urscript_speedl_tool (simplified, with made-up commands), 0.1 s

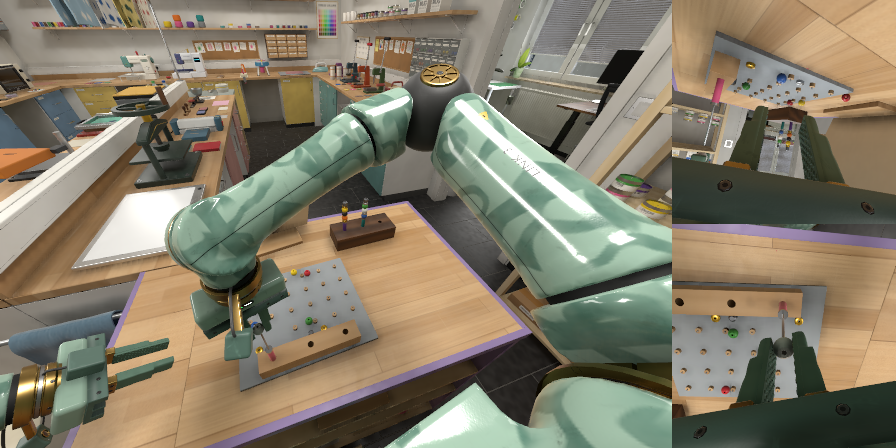R -130 372 170, -1 100 0, -82 -1 -57, 17. L -312 440 153, 63 57 53, -64 0 77, 30. Base. Head -25 41. Camera 552, 0 65 76, 100 0 0

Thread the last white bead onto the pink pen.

right: speedl(in_tool([-0.011, 0.003, 0.046, 0.00, 0.00, 0.00]), a=5)
right: rq_move(255)
left: speedl(in_tool([0.000, 0.000, 0.000, 0.00, 0.00, 0.00]), a=5)
left: rq_move(184)
set_base([0.000, 0.000, 0.00])
set_head([0.00, 0.00])
